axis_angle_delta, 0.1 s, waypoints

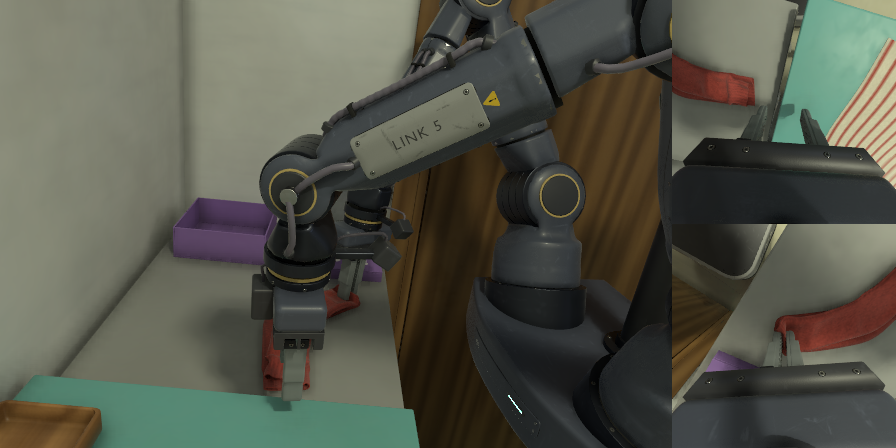R 369 -192 15, 11 7 -99, 81 57 13, 6. L 483 107 84, -1 -7 -100, 0 100 -7, 48. Base. Camera 528 574 445, -15 -92 -37, -99 13 10

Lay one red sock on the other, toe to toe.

right position: 0.6 0.3 -0.2; rotation: 0.60 -0.80 0.00 4.3; gripper: 0.2
left position: 0.0 -0.1 0.0; rotation: 0.20 -0.96 -0.21 0.7
base: 0.0 0.0 0.0
